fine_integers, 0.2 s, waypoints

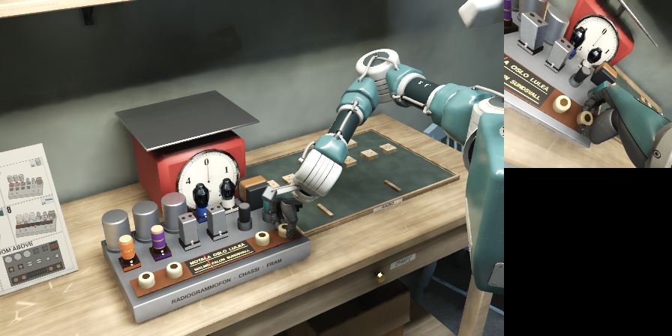R 456 -203 78, -1 -2 -100, 71 -70 1, 22, tips 15 27 124, 23 63 125, 6 64 125, -10 43 56, -22 42 51. Base. Camera 233 736 779, 26 -83 -49, -96 -28 -3
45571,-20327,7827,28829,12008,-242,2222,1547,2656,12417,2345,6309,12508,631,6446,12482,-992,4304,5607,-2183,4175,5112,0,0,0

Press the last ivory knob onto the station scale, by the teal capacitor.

45535,-20357,7720,28883,12002,-289,2257,1548,2541,12422,2342,6463,12511,638,6597,12485,-999,4315,5572,-2132,4122,5144,7,6,-1
